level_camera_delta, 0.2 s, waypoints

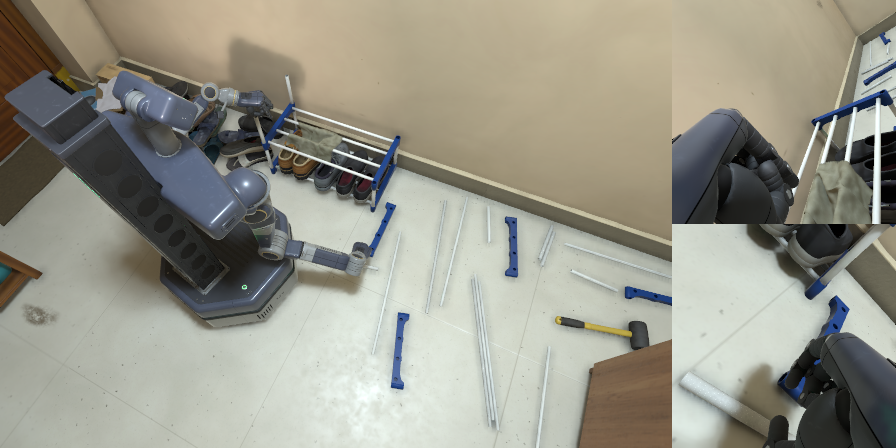R 11 1526 662, 0 100 0, 25 0 97, 16, tips 17 25 106, 17 69 108, 6 44 74, -10 40 66, -21 39 60. L -326 1152 1124, 48 88 2, -88 48 -2, 0, tips 21 -44 80, 17 -48 125, 7 -43 74, -10 -40 66, -22 -38 60. Base. Camera 1586, -5 88 48, 100 5 0

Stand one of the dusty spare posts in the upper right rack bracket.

R499502497500500500501t500500500i500500500m500500500r500500501l501500500 L500500500t501500500i500501500m500500500r500500500l500500501 B500500500
